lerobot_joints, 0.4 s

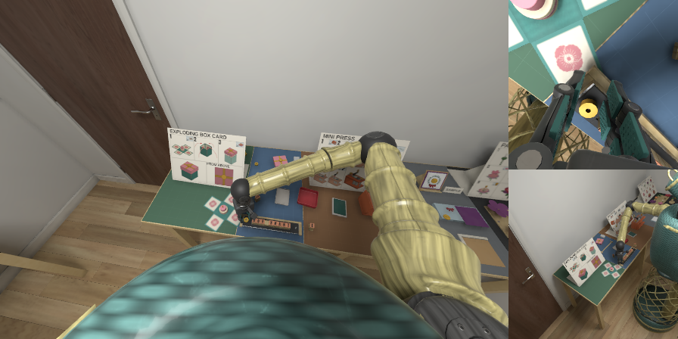R joints 78 24 69 124 -114 -75 83, 460 52 46, 0 0 -100, 37 -93 0, 32. Torso joints 778. Base. Camera 126 0 820, 62 1 -78, 2 -100 0
{"j1.pos": 78.4, "j2.pos": 23.8, "j3.pos": 68.9, "j4.pos": 123.6, "j5.pos": -113.5, "j6.pos": -75.2, "j7.pos": 83.2, "grip.pos": 28, "t1.pos": 777.9, "forward.pos": 0.0, "left.pos": 0.0, "turn_left.pos": 0.0}

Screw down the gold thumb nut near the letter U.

{"j1.pos": 83.6, "j2.pos": 20.2, "j3.pos": 63.6, "j4.pos": 123.9, "j5.pos": -111.9, "j6.pos": -70.3, "j7.pos": 45.4, "grip.pos": 34, "t1.pos": 777.1, "forward.pos": 0.0, "left.pos": 0.0, "turn_left.pos": 0.0}
